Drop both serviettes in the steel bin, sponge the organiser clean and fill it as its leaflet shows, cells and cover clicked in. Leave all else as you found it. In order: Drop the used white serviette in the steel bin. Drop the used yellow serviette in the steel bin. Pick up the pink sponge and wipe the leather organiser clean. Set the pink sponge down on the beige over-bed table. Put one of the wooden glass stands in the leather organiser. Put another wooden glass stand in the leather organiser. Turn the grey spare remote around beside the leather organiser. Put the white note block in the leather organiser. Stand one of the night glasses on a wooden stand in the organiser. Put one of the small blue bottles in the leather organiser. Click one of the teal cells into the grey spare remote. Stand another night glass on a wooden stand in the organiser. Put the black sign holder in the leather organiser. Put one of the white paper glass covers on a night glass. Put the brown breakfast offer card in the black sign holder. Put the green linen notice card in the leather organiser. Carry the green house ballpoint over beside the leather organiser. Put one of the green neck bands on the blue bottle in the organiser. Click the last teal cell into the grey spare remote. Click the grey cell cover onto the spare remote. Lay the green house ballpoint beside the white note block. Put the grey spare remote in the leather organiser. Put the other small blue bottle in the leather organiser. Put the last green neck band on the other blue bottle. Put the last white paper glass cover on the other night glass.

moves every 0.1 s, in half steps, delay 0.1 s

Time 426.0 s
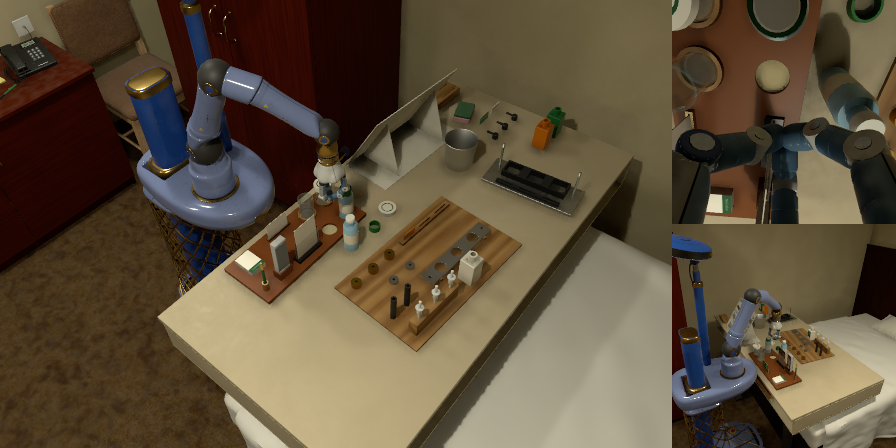C548 R478825566501600499543499410000t500493643i506503641m494504641e409723578

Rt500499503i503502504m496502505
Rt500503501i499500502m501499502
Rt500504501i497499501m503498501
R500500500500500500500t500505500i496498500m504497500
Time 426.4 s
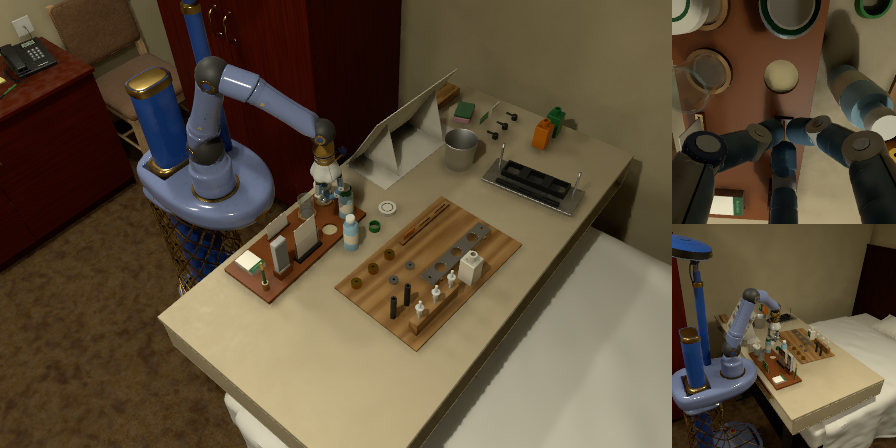C548 R477825566500600500542500409004t500492647i509505647m490506647e408722579

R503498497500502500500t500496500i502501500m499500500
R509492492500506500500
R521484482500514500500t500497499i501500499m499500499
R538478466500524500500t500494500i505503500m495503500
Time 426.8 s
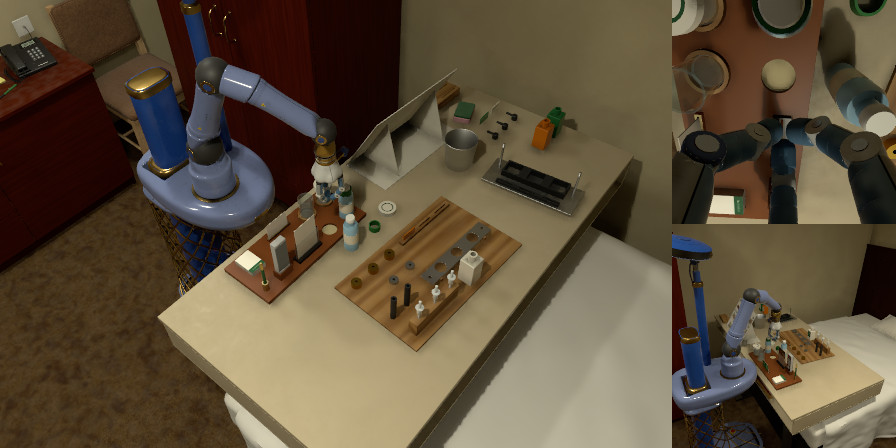C548 R478824565500600500539500408005t500490647i509506647m491505647e408722579

R552474453500532500500t500489500i509505500m491506500
R559474450500536500500t500484500i514508500m486508500
R554478453498534501500t500485500i514508500m486508500
R539486465498524501500
